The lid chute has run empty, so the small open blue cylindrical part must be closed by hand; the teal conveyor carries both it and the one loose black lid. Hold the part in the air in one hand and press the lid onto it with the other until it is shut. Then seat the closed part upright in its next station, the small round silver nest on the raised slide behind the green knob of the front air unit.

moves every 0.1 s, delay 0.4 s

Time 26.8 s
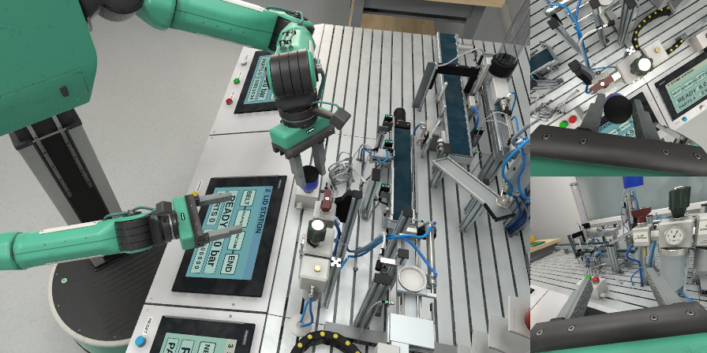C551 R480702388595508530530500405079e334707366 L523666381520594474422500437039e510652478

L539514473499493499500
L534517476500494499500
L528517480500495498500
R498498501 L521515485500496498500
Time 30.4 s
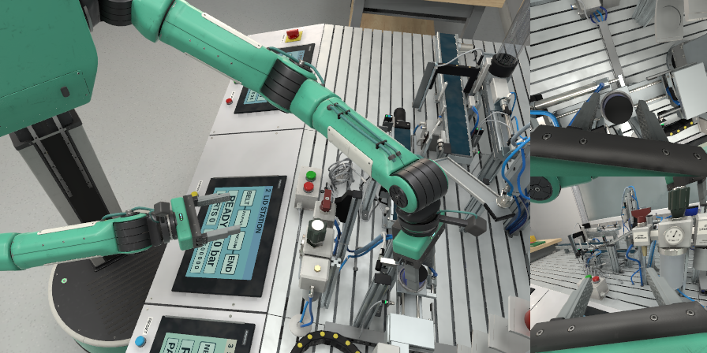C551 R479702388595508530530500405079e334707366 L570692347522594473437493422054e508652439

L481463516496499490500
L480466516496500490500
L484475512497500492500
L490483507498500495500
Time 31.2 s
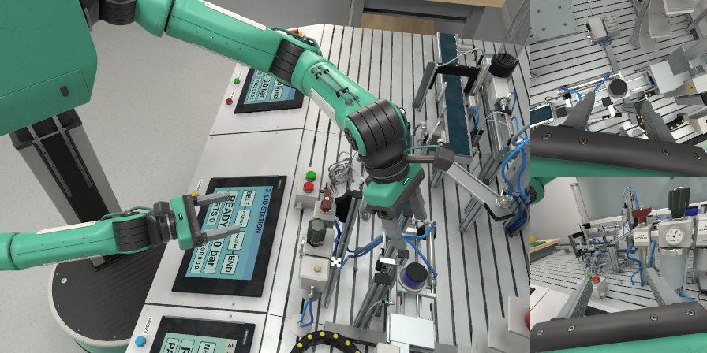C551 R479702388595508530530500405079e334707365 L560666355542584466437500422067e512650458

hold
hold
hold
hold
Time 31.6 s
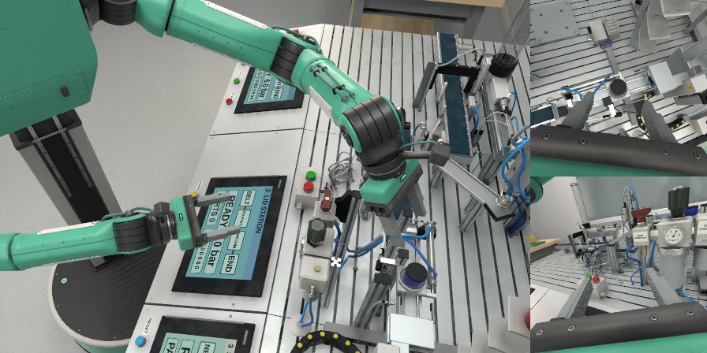C551 R479702388595508530530500405079e334707366 L560666355543584466437500422070e512650458

hold
hold
hold
hold
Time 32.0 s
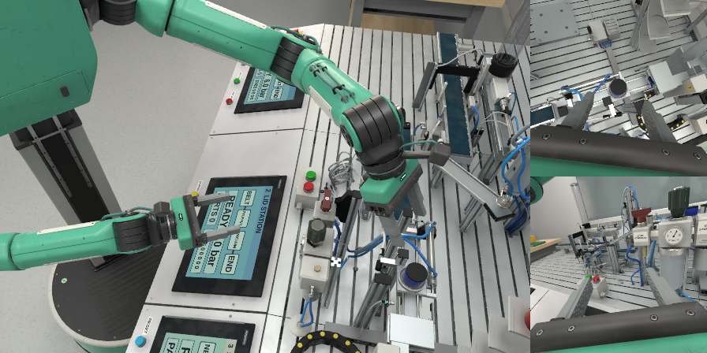C551 R479702388595508530530500405079e334707366 L560666355543584466437500422070e512650458

hold
hold
hold
hold
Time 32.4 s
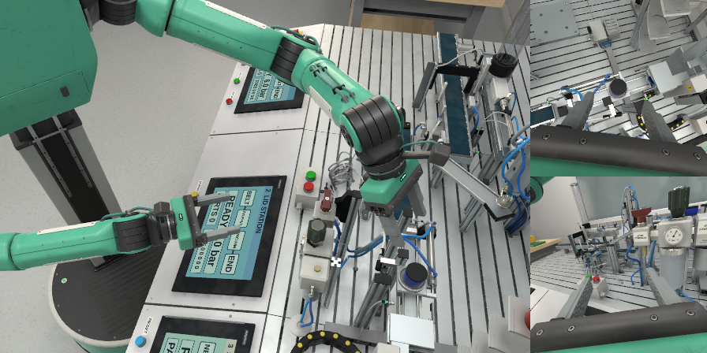C551 R479702388595508530530500405079e334707366 L560666355542584466437500422070e512650458

done
